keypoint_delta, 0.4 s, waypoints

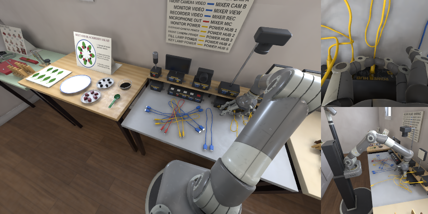R 544 677 463, -15 98 -12, -96 -11 26, 0, tips 0 -12 159, 30 94 176, 0 8 162, -30 95 176. Base. Head 16 52. Camera 701, 0 79 62, 100 0 0

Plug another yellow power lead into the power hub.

R499499506502500502502500502t500522483i500500501m500466471r500500500 B500500500 E500500
